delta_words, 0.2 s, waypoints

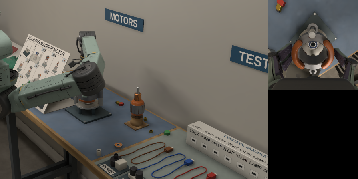R -186 681 1593, 0 100 0, -11 0 -99, 110. Base. Camera 791, 1 38 92, 100 -4 0

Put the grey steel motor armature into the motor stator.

R right 1 tipaway 0 B499500500
